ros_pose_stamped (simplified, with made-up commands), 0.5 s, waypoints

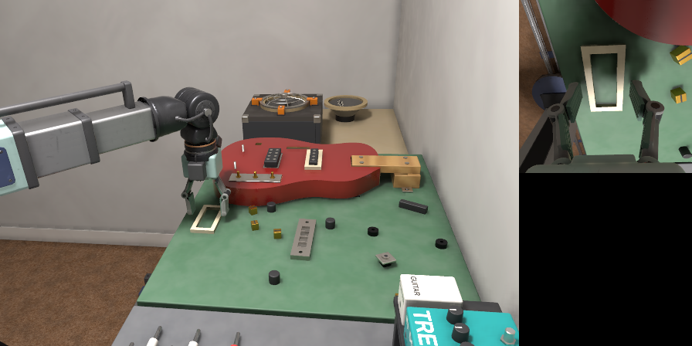R 503 -439 30, 0 0 -100, -2 -100 0, 62. Base. Camera -322 -708 526, 88 16 -44, 16 -99 -5
pose: {position: {x: 0.5029, y: -0.4392, z: 0.0300}, orientation: {x: -1.000, y: 0.011, z: 0.000, w: 0.001}}
gripper: {position: 0.0622}
base: {forward: 0.0000, left: 0.0000, turn_left: 0.000}

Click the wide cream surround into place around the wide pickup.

pose: {position: {x: 0.5028, y: -0.4387, z: 0.0149}, orientation: {x: -1.000, y: 0.011, z: 0.000, w: 0.001}}
